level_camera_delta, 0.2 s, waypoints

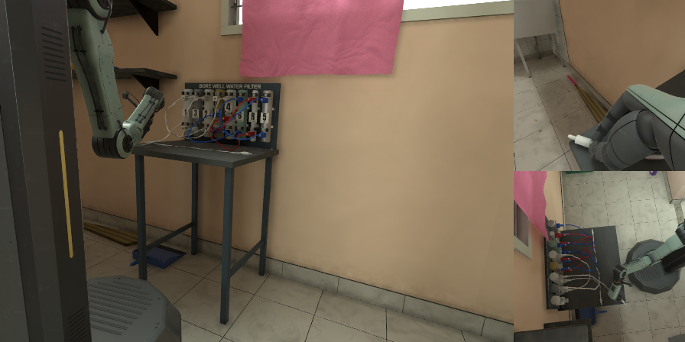R -591 146 1254, -48 85 -22, -23 12 96, 0, tips 19 47 148, 22 66 149, 8 53 89, -13 49 79. Base. Camera 887, 1 20 98, 100 -5 0

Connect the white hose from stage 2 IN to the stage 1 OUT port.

R492503501501501500500t500496502i499503502m500500500r500500500 B500500500
